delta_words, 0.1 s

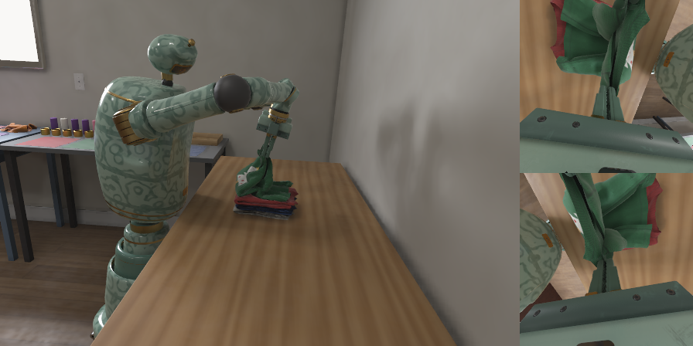R 34 276 1097, -24 97 3, 96 24 -12, 3. L 46 275 1230, -24 97 -3, -97 -24 11, 3. Base. Camera 501, 1 30 95, 100 -5 0

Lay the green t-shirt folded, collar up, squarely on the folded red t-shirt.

R right 4 down 4 near 1 tipleft 1 close 3 L right 4 down 4 near 1 tipleft 1 close 2 B500500500
